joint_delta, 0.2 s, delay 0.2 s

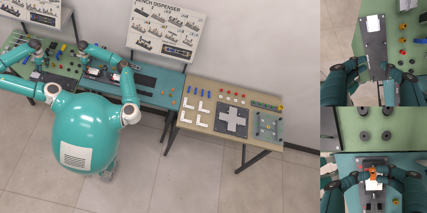R joints 122 8 -73 63 -91 92 -101, 465 183 859, 2 0 -100, 100 4 1, 11, tips 0 -15 129, 12 13 130, -12 12 130. L joints 111 128 -72 133 -67 89 21, 314 406 948, 1 0 -100, 98 -18 1, 30, tips 0 24 146, 12 -23 146, -12 -23 146. Torso joints 372. Base. Camera -600 -367 2462, 49 -1 -87, 21 -97 13

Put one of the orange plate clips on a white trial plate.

R496488500470506502471497t500502499i500498499m500499500 L500500500500500500500499t500500500i500500500m500500500 B500500500
